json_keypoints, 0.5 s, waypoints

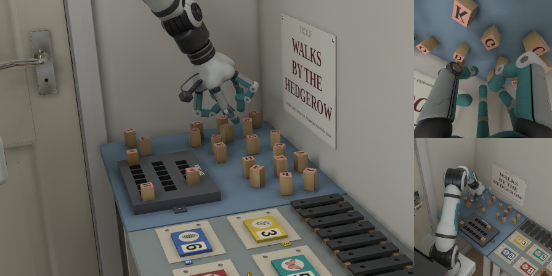R 693 237 81, 44 0 -90, 41 89 19, 28, tips 0 -28 147, 26 -9 108, 11 15 146, -11 15 147, -26 -8 108. Camera 107 -1126 559, 33 88 -34, 93 -37 -6
{"arm": {"points": [640.5, 237.1, 188.6, 683.1, 215.3, 76.0, 702.5, 257.9, 85.2], "thumb": [0.0, -28.4, 146.6], "index": [26.0, -8.8, 108.0], "middle": [10.5, 15.1, 146.3], "ring": [-11.0, 15.1, 146.8], "little": [-25.8, -8.4, 108.3]}}

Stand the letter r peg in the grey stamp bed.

{"arm": {"points": [699.6, 326.4, 166.5, 775.1, 301.8, 73.5, 771.3, 349.3, 70.1], "thumb": [0.0, -28.5, 146.6], "index": [26.1, -8.9, 108.0], "middle": [10.4, 15.1, 146.3], "ring": [-10.9, 15.1, 146.8], "little": [-26.2, -8.4, 108.8]}}
